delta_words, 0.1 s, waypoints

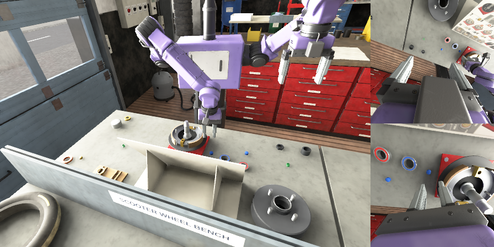R 72 558 678, -1 100 0, -100 -1 7, 33. L 331 257 553, 0 100 0, -99 0 15, 94. Base. Camera 672, -4 59 81, 100 7 0

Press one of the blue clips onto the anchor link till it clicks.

R right 10 down 35 near 15 ccw 27 L left 1 up 1 B501500500
